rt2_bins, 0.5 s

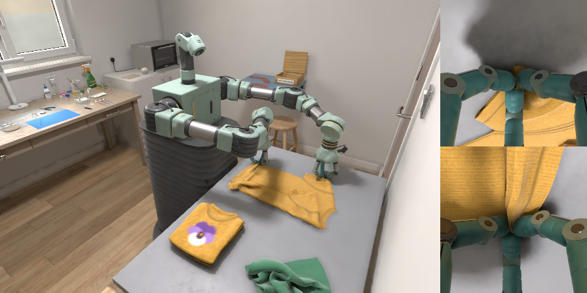R 340 109 790, 0 -1 -100, -87 50 0, 3, tips 0 -12 140, 8 3 138, -7 2 138. L 621 165 789, 0 -1 -100, 99 -10 0, 3, tips 0 12 140, 7 -3 138, -8 -4 138. Base. Camera 789 -846 1483, -50 71 -50, 82 57 -2

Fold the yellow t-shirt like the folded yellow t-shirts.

0 130 125 128 128 128 128 248 128 133 127 124 126 127 132 126 128 128 126 128 128 128 128 250 128 123 127 125 130 128 131 130 128 128 128 128
